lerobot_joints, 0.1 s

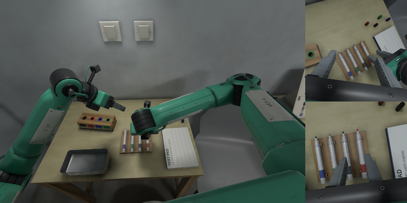R joints 77 26 -100 122 -130 89 107, 476 -50 850, 37 -5 -93, -13 -99 0, 33. L joints 44 25 -35 120 -119 97 21, 537 61 998, 24 -51 -83, -70 -68 21, 76. Torso joints 624. Base. Head -11 46. Camera 134 -16 1416, 68 -14 -72, -20 -98 0
{"right_j1.pos": 76.8, "right_j2.pos": 25.6, "right_j3.pos": -100.2, "right_j4.pos": 121.5, "right_j5.pos": -129.9, "right_j6.pos": 89.2, "right_j7.pos": 107.4, "right_grip.pos": 30, "left_j1.pos": 44.3, "left_j2.pos": 25.3, "left_j3.pos": -35.3, "left_j4.pos": 120.1, "left_j5.pos": -118.5, "left_j6.pos": 97.3, "left_j7.pos": 20.8, "left_grip.pos": 69, "t1.pos": 624.4, "forward.pos": 0.0, "left.pos": 0.0, "turn_left.pos": 0.0, "pan.pos": -11.5, "tilt.pos": 45.9}

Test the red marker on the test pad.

{"right_j1.pos": 76.8, "right_j2.pos": 25.6, "right_j3.pos": -100.2, "right_j4.pos": 121.5, "right_j5.pos": -129.9, "right_j6.pos": 89.2, "right_j7.pos": 107.4, "right_grip.pos": 30, "left_j1.pos": 44.2, "left_j2.pos": 26.6, "left_j3.pos": -37.2, "left_j4.pos": 120.4, "left_j5.pos": -124.2, "left_j6.pos": 99.4, "left_j7.pos": 26.3, "left_grip.pos": 55, "t1.pos": 624.4, "forward.pos": -0.1, "left.pos": -0.1, "turn_left.pos": 0.0, "pan.pos": -11.5, "tilt.pos": 45.9}
